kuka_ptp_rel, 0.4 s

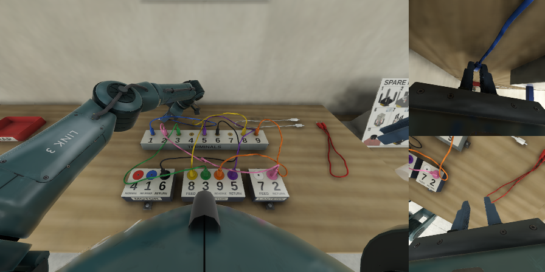R joints 145 101 -111 118 106 -104 -17, 326 -413 215, 27 23 -94, 66 -75 0, 30. L joints 90 -5 -126 35 82 -96 -56, 618 185 31, 7 71 -70, -100 9 0, 14. Torso joints 351. Base. Head 0 46. Camera 111 0 430, 70 0 -72, 0 -100 0

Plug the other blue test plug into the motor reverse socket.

R: PTP_REL {A1 -0.04, A2 -0.04, A3 -0.06, A4 -0.04, A5 -0.03, A6 0.07, A7 -0.03}
L: PTP_REL {A1 10.33, A2 11.52, A3 10.20, A4 19.01, A5 5.95, A6 -0.70, A7 5.20}
L: GRIP(0.4)
